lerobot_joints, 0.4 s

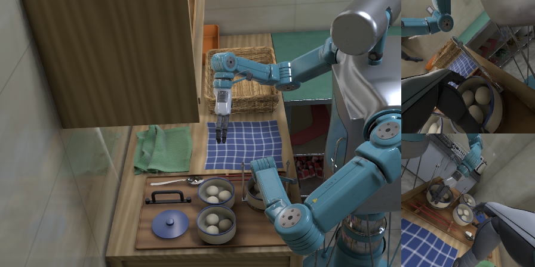R joints 41 31 -20 103 73 -96 -41, 459 -179 173, 0 0 -100, 18 98 0, 96, tips 15 -33 109, 21 126 110, 4 126 112. L joints 68 33 -95 112 68 -42 -12, 339 1 58, 0 -4 -100, 0 100 -4, 96, tips 16 20 119, 22 -112 121, 4 -109 124. Torso joints 335. Base. Camera 441 1137 1221, 6 -78 -63, -100 -2 -7
{"right_j1.pos": 41.1, "right_j2.pos": 30.8, "right_j3.pos": -20.4, "right_j4.pos": 103.0, "right_j5.pos": 73.0, "right_j6.pos": -96.4, "right_j7.pos": -41.0, "right_grip.pos": 100, "right_thumb_x.pos": 15.1, "right_thumb_y.pos": -32.9, "right_thumb_z.pos": 109.5, "right_index_x.pos": 21.1, "right_index_y.pos": 126.1, "right_index_z.pos": 109.9, "right_middle_x.pos": 3.9, "right_middle_y.pos": 126.2, "right_middle_z.pos": 111.9, "left_j1.pos": 68.1, "left_j2.pos": 33.0, "left_j3.pos": -94.9, "left_j4.pos": 112.0, "left_j5.pos": 67.9, "left_j6.pos": -41.9, "left_j7.pos": -11.5, "left_grip.pos": 100, "left_thumb_x.pos": 15.5, "left_thumb_y.pos": 20.1, "left_thumb_z.pos": 119.0, "left_index_x.pos": 21.6, "left_index_y.pos": -112.1, "left_index_z.pos": 121.2, "left_middle_x.pos": 4.1, "left_middle_y.pos": -109.4, "left_middle_z.pos": 123.7, "t1.pos": 335.5, "forward.pos": 0.0, "left.pos": 0.0, "turn_left.pos": 0.0}

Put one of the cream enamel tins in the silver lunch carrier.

{"right_j1.pos": 41.1, "right_j2.pos": 30.8, "right_j3.pos": -20.4, "right_j4.pos": 103.1, "right_j5.pos": 73.0, "right_j6.pos": -96.4, "right_j7.pos": -41.0, "right_grip.pos": 100, "right_thumb_x.pos": 15.1, "right_thumb_y.pos": -33.1, "right_thumb_z.pos": 109.3, "right_index_x.pos": 21.1, "right_index_y.pos": 126.6, "right_index_z.pos": 109.5, "right_middle_x.pos": 3.9, "right_middle_y.pos": 126.8, "right_middle_z.pos": 111.6, "left_j1.pos": 67.9, "left_j2.pos": 32.1, "left_j3.pos": -95.2, "left_j4.pos": 111.1, "left_j5.pos": 67.0, "left_j6.pos": -42.5, "left_j7.pos": -11.0, "left_grip.pos": 100, "left_thumb_x.pos": 13.5, "left_thumb_y.pos": -3.9, "left_thumb_z.pos": 125.0, "left_index_x.pos": 19.8, "left_index_y.pos": -91.9, "left_index_z.pos": 127.0, "left_middle_x.pos": 5.1, "left_middle_y.pos": -96.5, "left_middle_z.pos": 125.5, "t1.pos": 335.5, "forward.pos": 0.0, "left.pos": -0.2, "turn_left.pos": 0.0}
